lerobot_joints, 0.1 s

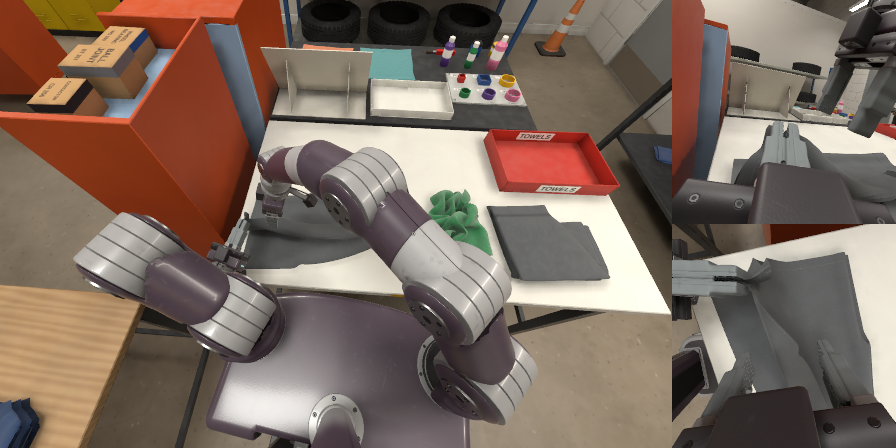R joints -53 41 23 65 8 38 -48, 371 264 172, 7 23 -97, 99 9 9, 70. L joints 75 50 74 71 -88 -105 -16, 325 350 144, 96 -15 25, -15 -99 -1, 4. Torso joints 751. Base. Head 12 60. Camera 6 17 810, 49 10 -87, 20 -98 0
{"right_j1.pos": -53.5, "right_j2.pos": 41.0, "right_j3.pos": 23.1, "right_j4.pos": 64.7, "right_j5.pos": 7.8, "right_j6.pos": 38.0, "right_j7.pos": -48.1, "right_grip.pos": 75, "left_j1.pos": 75.1, "left_j2.pos": 49.6, "left_j3.pos": 73.7, "left_j4.pos": 71.5, "left_j5.pos": -87.9, "left_j6.pos": -105.4, "left_j7.pos": -16.0, "left_grip.pos": 4, "t1.pos": 751.0, "forward.pos": 0.0, "left.pos": 0.0, "turn_left.pos": 0.0, "pan.pos": 11.6, "tilt.pos": 60.1}

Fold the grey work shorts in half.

{"right_j1.pos": -53.5, "right_j2.pos": 44.6, "right_j3.pos": 23.0, "right_j4.pos": 61.7, "right_j5.pos": 13.5, "right_j6.pos": 36.6, "right_j7.pos": -52.4, "right_grip.pos": 75, "left_j1.pos": 75.1, "left_j2.pos": 49.6, "left_j3.pos": 73.7, "left_j4.pos": 71.4, "left_j5.pos": -88.0, "left_j6.pos": -105.4, "left_j7.pos": -16.0, "left_grip.pos": 2, "t1.pos": 751.0, "forward.pos": 0.0, "left.pos": 0.0, "turn_left.pos": 0.0, "pan.pos": 11.4, "tilt.pos": 60.1}
